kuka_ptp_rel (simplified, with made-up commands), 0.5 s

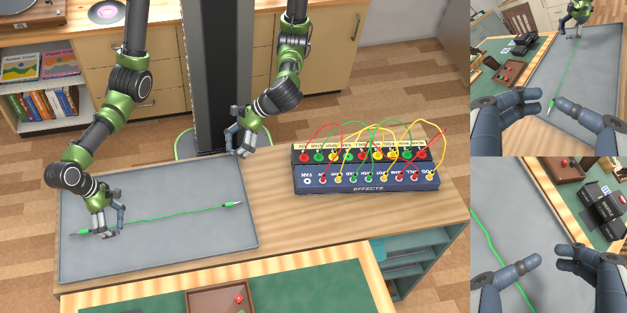R joints 35 20 72 26 -110 -19, 580 -418 66, 62 29 -73, 76 -46 47, 18, tips 0 -18 129, 12 16 131, -12 17 131. L joints -20 -3 116 46 -100 29, 461 -65 191, 51 -62 -59, -86 -35 -38, 17, tips 0 18 130, 12 -17 131, -12 -17 130. Torso joints 636. Base. Camera 1243 -205 1269, -58 11 -81, 20 98 0

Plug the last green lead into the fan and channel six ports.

R: PTP_REL {A1 -1.66, A2 2.81, A3 -2.00, A4 -26.69, A5 -0.11, A6 -8.11}
R: GRIP(18.1)
L: PTP_REL {A1 -11.56, A2 11.93, A3 -21.48, A4 -25.79, A5 -4.57, A6 6.51}
L: GRIP(17.6)
